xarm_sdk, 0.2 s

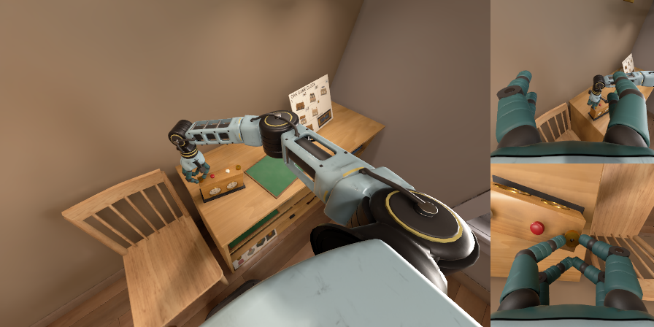R 572 -106 129, 0 0 -100, -15 99 0, 17, tips 18 -16 130, 19 17 131, -19 5 127, -19 -5 127. L 435 198 561, 79 -60 -14, -61 -79 -1, 112, tips 19 66 131, 19 -66 131, -19 -66 131, -19 66 131. Base. Head -33 48. Camera 119 -42 675, 55 -37 -75, -55 -83 0
right.set_servo_cartesian([571.8, -105.6, 129.3, -180.0, 0.0, -171.6])
right.set_gripper_position(126)
right.move_thumb(18.1, -16.2, 129.5)
right.move_index(18.6, 16.6, 130.6)
right.move_middle(-18.6, 5.2, 126.8)
right.move_ring(-18.6, -4.8, 126.7)
left.set_servo_cartesian([435.3, 198.1, 561.3, -177.3, -81.9, -40.2])
left.set_gripper_position(850)
left.move_thumb(18.6, 66.1, 131.0)
left.move_index(18.6, -66.2, 131.0)
left.move_middle(-18.6, -66.1, 131.0)
left.move_ring(-18.6, 66.2, 131.0)
base.move(0.0, 0.0, 0.0)
head.move(-33.4, 48.4)

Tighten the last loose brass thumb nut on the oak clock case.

right.set_servo_cartesian([572.1, -110.0, 129.7, -179.6, 0.4, -185.1])
right.set_gripper_position(16)
right.move_thumb(18.5, 6.0, 118.1)
right.move_index(18.6, -18.2, 108.8)
right.move_middle(-18.6, -17.7, 110.8)
right.move_ring(-18.6, 18.1, 110.8)
left.set_servo_cartesian([435.5, 198.0, 561.2, -177.2, -81.8, -40.3])
base.move(0.0, -0.1, 0.0)
